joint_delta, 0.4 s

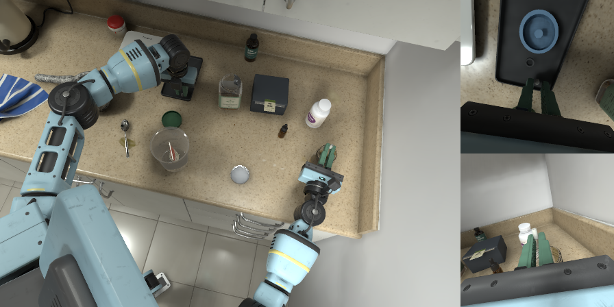R joints 85 -15 -33 27 -63 7 -93, 793 101 137, 82 57 1, 57 -82 -1, 7. L joints 104 60 -86 58 89 -86 -135, 548 560 31, 1 -1 -100, 72 -69 1, 15. Torso joints 454. Base. Camera 323 0 962, 24 28 -93, 84 -55 5

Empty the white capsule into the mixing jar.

R509516412514637469789499 L533503514504492455501500 B500500500
